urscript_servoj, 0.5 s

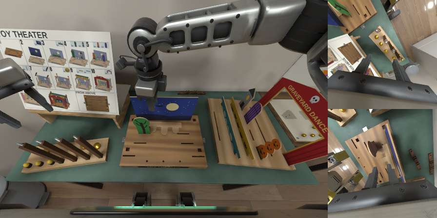R joints 101 8 -101 95 -79 80 6, 384 38 216, 0 -1 -100, 98 -17 0, 26. L joints 144 87 -127 132 -77 101 -89, 289 330 286, 0 0 -100, -71 70 0, 60. Torso joints 426. Base. Head 0 52. Camera 115 0 532, 61 0 -79, 0 -100 0
servoj([1.7671, 0.1320, -1.7676, 1.6615, -1.3868, 1.3945, 0.0978]) # right
rq_move(194) # right
servoj([2.5134, 1.5183, -2.2243, 2.3095, -1.3419, 1.7544, -1.5561]) # left
rq_move(117) # left
set_torso([0.426])
set_base([0.000, 0.000, 0.0000])
set_head([0.0010, 0.9087])

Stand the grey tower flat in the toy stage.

servoj([1.8450, 0.4728, -1.8092, 1.7805, -1.3525, 1.4239, 0.2450]) # right
rq_move(185) # right
servoj([2.5126, 1.5179, -2.2249, 2.3106, -1.3431, 1.7535, -1.5551]) # left
set_base([0.000, 0.000, 0.0003])
set_head([0.0005, 0.9077])
